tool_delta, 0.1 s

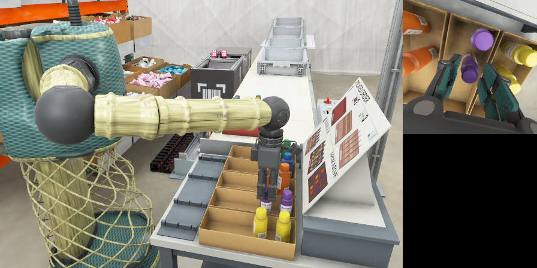R 175 518 758, 0 100 0, -27 0 -96, 41. Base. Camera 631, -1 41 91, 100 2 0

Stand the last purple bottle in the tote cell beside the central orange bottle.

R500500500500500500462 B500500500
